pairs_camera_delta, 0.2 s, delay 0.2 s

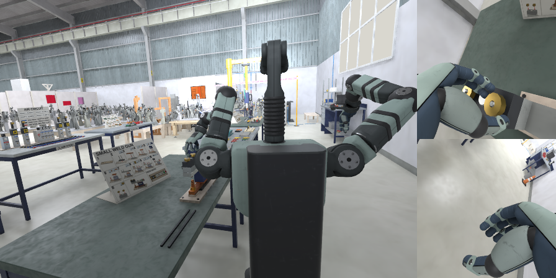R 679 -45 1089, 7 98 20, 33 -21 92, 40, tips 12 13 104, 18 66 105, 4 66 105, -10 67 102. L -83 78 1142, 6 98 19, 76 -17 62, 36, tips 12 -15 104, 20 -63 105, 6 -64 105, -8 -34 55. Base. Camera 518, -6 -98 -19

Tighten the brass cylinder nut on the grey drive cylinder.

R: position x=+0 y=+0 z=+0 rotation rx=+0.0 ry=+0.0 rz=-0.1 grip=+1 thumb thumb_x=+0 thumb_y=+1 thumb_z=+0 index index_x=+0 index_y=+0 index_z=+0 middle middle_x=+0 middle_y=+0 middle_z=+0 ring ring_x=+0 ring_y=+0 ring_z=+0 | L: position x=+1 y=+0 z=+1 grip=-9 thumb thumb_x=+0 thumb_y=-4 thumb_z=+0 index index_x=+0 index_y=+5 index_z=+0 middle middle_x=+0 middle_y=+5 middle_z=+0 ring ring_x=+0 ring_y=+0 ring_z=+0 | base forward=+0 left=+0 turn_left=+0.0
